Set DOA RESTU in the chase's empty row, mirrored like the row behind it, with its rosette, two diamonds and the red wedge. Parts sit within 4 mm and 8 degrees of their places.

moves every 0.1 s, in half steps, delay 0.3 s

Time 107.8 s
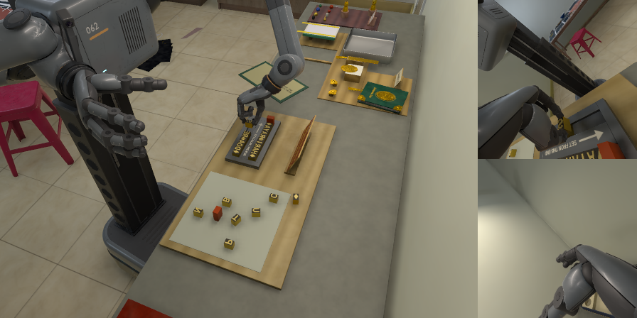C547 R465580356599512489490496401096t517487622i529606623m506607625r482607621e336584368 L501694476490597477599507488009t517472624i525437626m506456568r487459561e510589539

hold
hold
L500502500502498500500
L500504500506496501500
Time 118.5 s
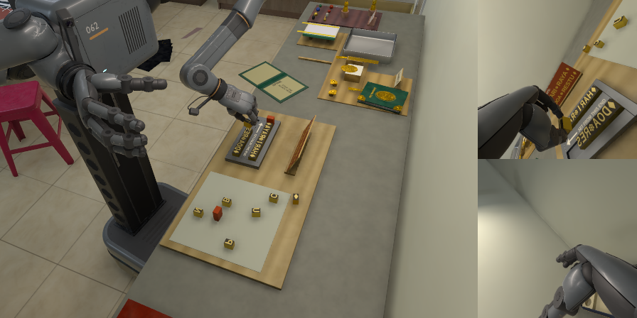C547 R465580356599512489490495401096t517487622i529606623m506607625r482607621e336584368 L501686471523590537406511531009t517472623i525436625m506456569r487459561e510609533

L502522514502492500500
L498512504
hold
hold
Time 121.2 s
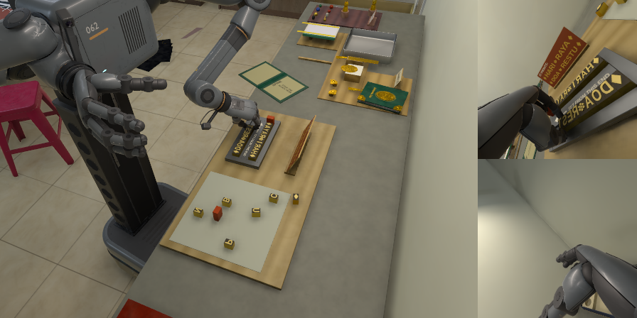C547 R465580356599512489490496401096t517487622i529606623m506607625r482607621e336584368 L502700480519590539402515513009t517472624i525436625m506456569r487459561e508617534

Lt500504500i500498500
Lt501506500i501495500m500500501r500500501
Lt501507500m500500503r500501503
Lm500500505r500501504
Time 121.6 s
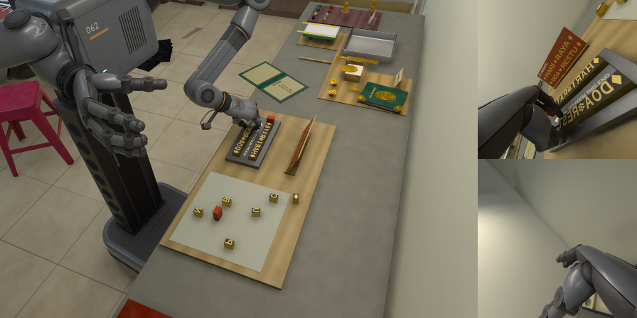C547 R465580356599512489490496401096t517487622i529606623m506607625r482607621e336584368 L502701480519590539402515513013t516474623i525433625m506456569r487459561e508617534

Lt501506501r500501504
L498500500m500500503r500500503
L498492500
L500482500r500500501
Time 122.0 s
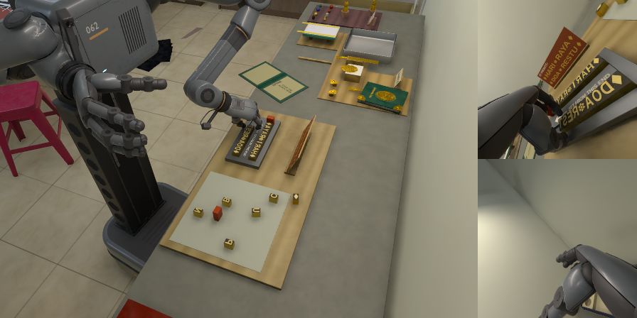C547 R465580356599512489490496401096t517487622i529606623m506607625r482607621e336584368 L502700480519590539402515513019t516479623i526429625m506456573r487460565e508617534

L501470492498500500500t500497500
L500464482496498502500
L502474460492496505500
L503486435487492505500e506504465
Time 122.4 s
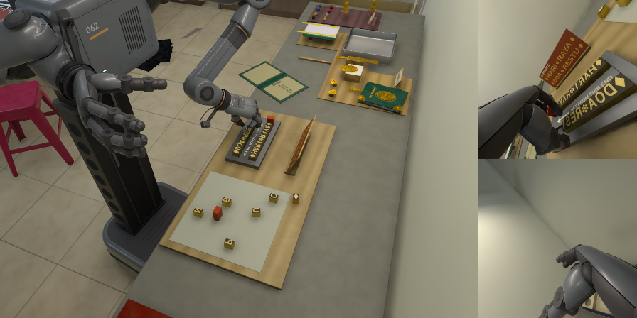C547 R465580356599512489490496401096t517487622i529606623m506607625r482607621e336584368 L502697479518591538402515513022t517481624i526429625m506457574r487460566e508616534

L505494417483490506500e505512451
L504498407481490508500e502516447
L504500403479488508500
L504498403479488506500
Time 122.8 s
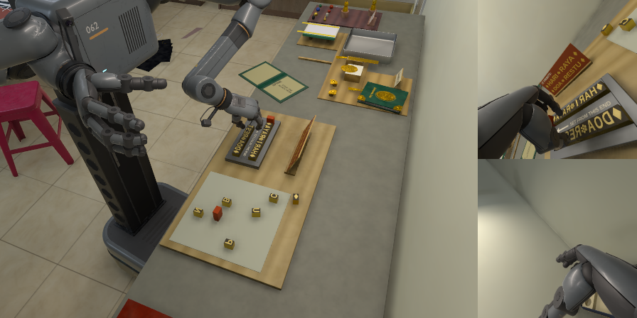C547 R465580356599512489490495401096t517487622i529606623m506607625r482607621e336584368 L503693466513594530401512506019t517479624i526429625m506457574r487460566e509616528

L504500405479488506500
L504500405479488506500e492516445
L504500403476488505500
L504498403476488505500
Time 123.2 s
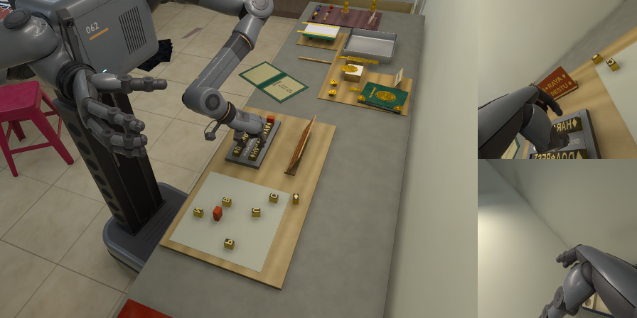C547 R465580356599512489490496401096t517487622i529606623m506607625r482607621e336584368 L503693444505599516400506496019t517479624i526429625m506457574r487460566e508622516

L502500405478490504500
L502500405478490504500e482510442
L502502405476488503500
L502502407476488503500
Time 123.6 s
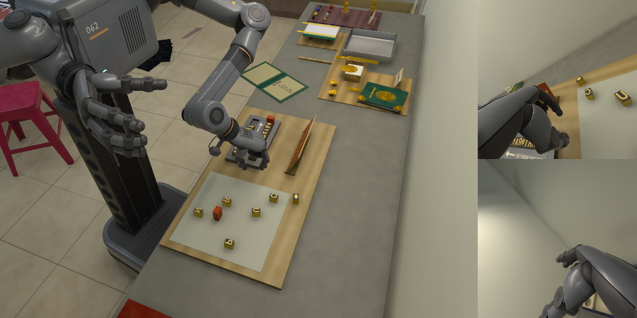C547 R465580356599512489490496401096t517487622i529606623m506607625r482607621e336584368 L504693422501600500401501486019t517479624i526429625m506457574r487460566e505626503

L502508421480490502500
L503514439486494500500
L502514464490496499500
L500510484
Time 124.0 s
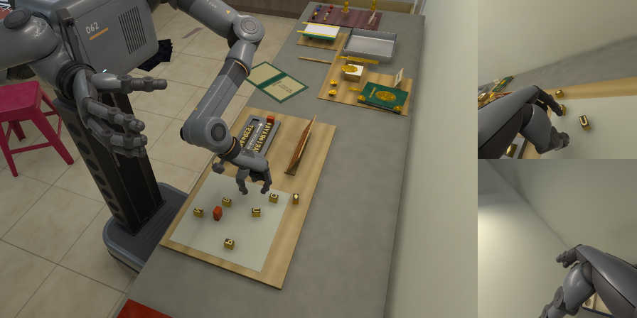C547 R465580356599512489490496401096t517487622i529606623m506607625r482607621e336584368 L504694401499599485403495478019t517479624i526429625m506457574r487460566e499628490

L500506496
hold
L502500500
hold
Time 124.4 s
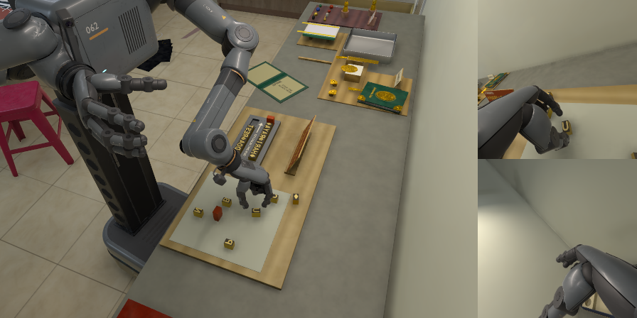C547 R465580356599512489490496401096t517487622i529606623m506607625r482607621e336584368 L504697396499598480403495476019t517479624i526429625m506457574r487460566e496630487

L500500500
L502508500498500500500
L504518500
L504522500e496504496
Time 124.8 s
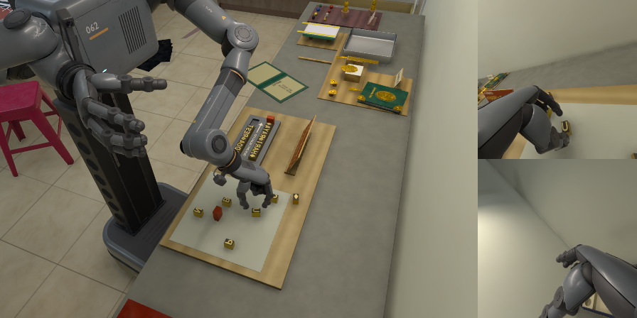C547 R465580356599512489490496401096t517487622i529606623m506607625r482607621e336584368 L504697396500598480403495476019t517479624i526429625m506457574r487460566e496630487

L502522500500500498500e495502494
L500516500e496502496
L498512500e498504498
hold
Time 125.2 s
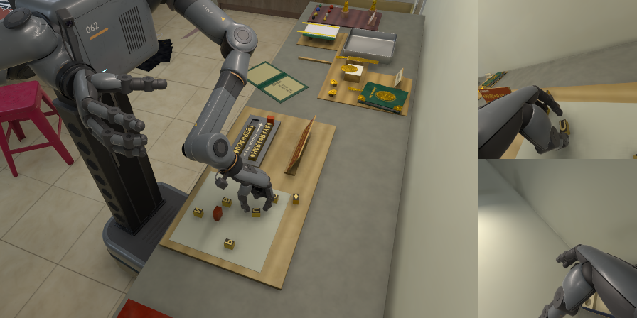C547 R465580356599512489490496401096t517487622i529606623m506607625r482607621e336584368 L505701396500598479403495476019t517479624i526429625m506457574r487460566e495631486

hold
Lt500497500i500504500
Lt500494500i500506500
Li500506500
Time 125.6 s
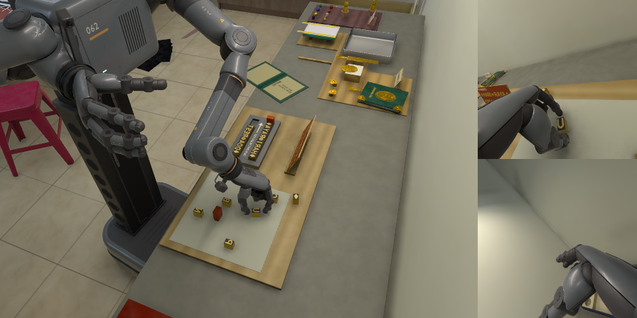C547 R465580356599512489490496401096t517487622i529606623m506607625r482607621e336584368 L505703396500598479403495476019t517478624i526430625m506457574r487460566e495631486

Lt500495500i500506500
Lt500495500i500506500
Lt500499499i500503499
Lt500495498i499505498m500500499r500500499
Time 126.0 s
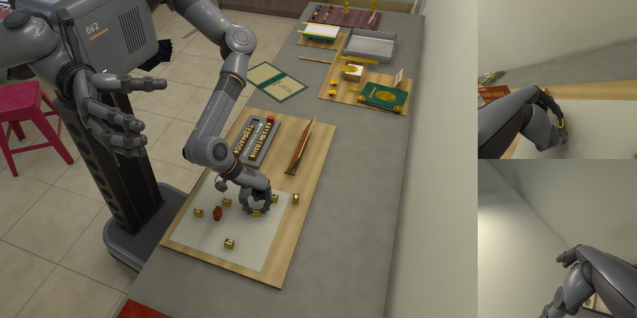C547 R465580356599512489490496401096t517487622i529606623m506607625r482607621e336584368 L505703396500598479403495476010t517473624i525436626m506457574r487460566e495631486

Lm500500497r500500497
Lt501493499i500506499
L496492502m500500497r500500497
L493482507
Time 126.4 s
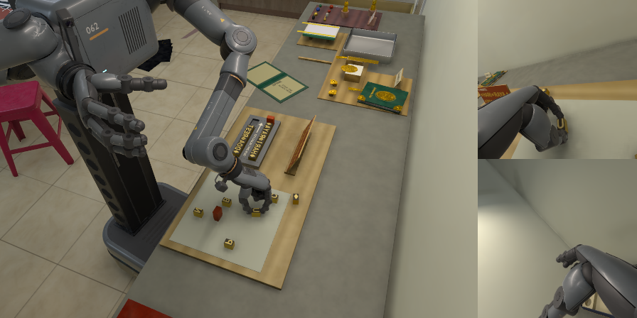C547 R465580356599512489490496401096t517487622i529606623m506607625r482607621e336584368 L505703396500598479403495476009t516473623i525437625m506456573r487460565e495631486

L490466523t501495499m500500497r500499498
L486452542500504500500
L485444564500508500500
L487442582500508500500e541474578
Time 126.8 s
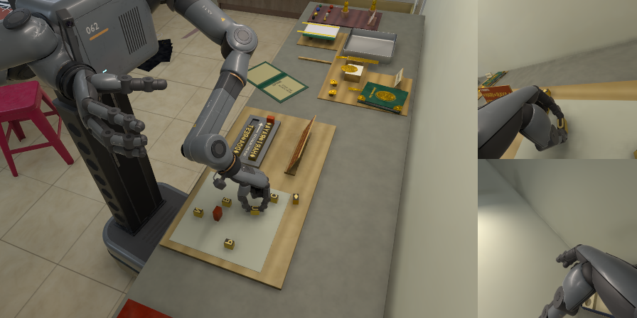C547 R465580356599512489490496401096t517487622i529606623m506607625r482607621e336584368 L503697399500598479403495477009t516472624i525437626m506456569r487459562e497631489

L490450594500510500500e538472588
L494462597500510500500e528474595
L498478597502510500500e519478597
L504490594502512500500e513476597
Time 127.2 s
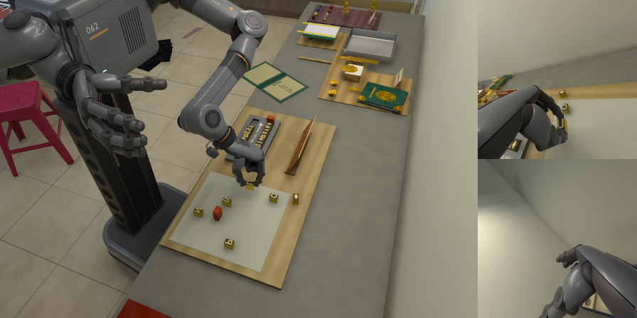C547 R465580356599512489490496401096t517487622i529606623m506607625r482607621e336584368 L500686417499598479401495484009t516472624i525437626m506456568r487459561e505626505

L506500592502512502500e505474598
L508500592500510500500e497470599
L508500592500510500500e490462598
L506502592502510500500e484458596
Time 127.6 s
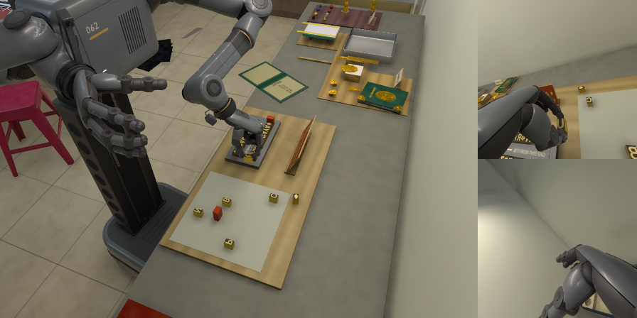C547 R465580356599512489490496401096t517487622i529606623m506607625r482607621e336584368 L501684438497598479400495492009t516472624i525437626m506456568r487459561e508621527

L508500590502512500500e474454597
L507502586500510500500e468450592
L505504564500508500500
L502506538
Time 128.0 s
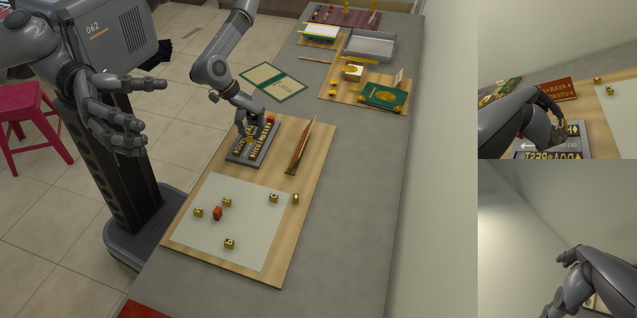C547 R465580356599512489490496401096t517487622i529606623m506607625r482607621e336584368 L503684455496598480400495499009t516472624i525437626m506456568r487459561e504612548

L503504526500504500500t502494499r500500499
L503506524
L503506526502502500500e481498528
L501506524500502502500e466524538
